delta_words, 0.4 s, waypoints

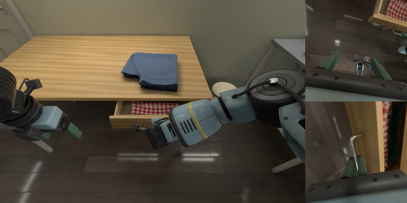R 19 575 328, 0 83 56, 0 -56 83, 10. L -268 369 195, 7 99 13, 100 -6 -2, 88. Base. Head 0 49. Camera 1281, 0 75 66, 100 0 0

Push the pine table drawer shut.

R right 2 up 1 away 65 tipaway 1 cw 1 close 10 L down 1 away 1 tipaway 0
